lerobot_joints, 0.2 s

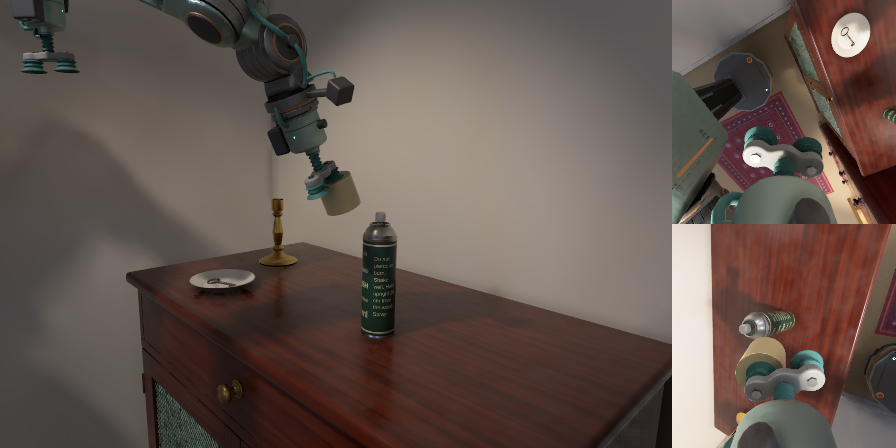R joints 145 -4 -27 91 -25 -31 -110, 643 -369 235, 40 -7 -91, -86 -37 -35, 0. L joints 158 -5 70 83 67 -70 50, 381 -63 392, 0 -4 -100, 74 -67 3, 40. Torso joints 759. Camera 221 -872 303, 65 74 -18, 75 -66 1
{"right_j1.pos": 145.0, "right_j2.pos": -4.0, "right_j3.pos": -27.4, "right_j4.pos": 90.9, "right_j5.pos": -24.6, "right_j6.pos": -30.6, "right_j7.pos": -110.4, "right_grip.pos": 0, "left_j1.pos": 157.9, "left_j2.pos": -5.0, "left_j3.pos": 69.8, "left_j4.pos": 82.8, "left_j5.pos": 67.4, "left_j6.pos": -70.3, "left_j7.pos": 49.8, "left_grip.pos": 100, "t1.pos": 758.7}

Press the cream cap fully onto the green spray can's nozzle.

{"right_j1.pos": 139.0, "right_j2.pos": 1.9, "right_j3.pos": -24.6, "right_j4.pos": 72.8, "right_j5.pos": -26.4, "right_j6.pos": -51.7, "right_j7.pos": -106.5, "right_grip.pos": 0, "left_j1.pos": 157.9, "left_j2.pos": -5.1, "left_j3.pos": 69.7, "left_j4.pos": 82.7, "left_j5.pos": 67.4, "left_j6.pos": -70.4, "left_j7.pos": 49.7, "left_grip.pos": 100, "t1.pos": 758.6}
